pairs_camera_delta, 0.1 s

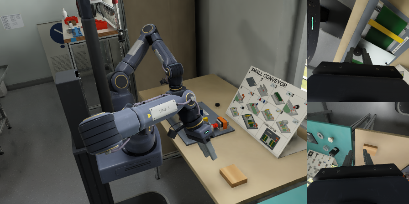R 200 186 884, 46 86 23, -37 -5 93, 32. L 127 40 1334, 10 87 48, 74 -39 55, 26. Base. Camera 789, -11 -87 -47

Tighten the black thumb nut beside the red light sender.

R: position x=+0 y=+0 z=+0 | L: position x=+1 y=-1 z=+0 rotation rx=+0.0 ry=+0.0 rz=+0.0 grip=+15 | base forward=+0 left=+0 turn_left=+0.0
